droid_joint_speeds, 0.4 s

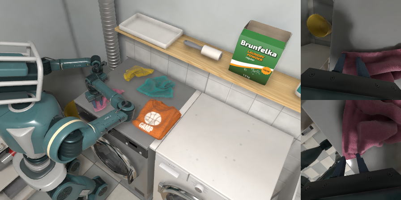R joints 73 5 -88 87 -106 90 10, 405 55 898, -1 -1 -100, 95 -31 -1, 32. L joints 68 29 -76 71 -109 86 40, 552 183 869, 0 -1 -100, 0 -100 1, 32. Torso joints 431. Base. Camera -153 -757 1998, 53 39 -75, 60 -80 1

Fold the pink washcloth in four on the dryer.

[-0.02, 0.00, -0.02, 0.05, -0.06, -0.02, 0.17, 0.71, 0.00, 0.00, 0.00, 0.00, 0.00, 0.00, 0.00, 0.71, 0.000, 0.000, 0.000, 0.000]
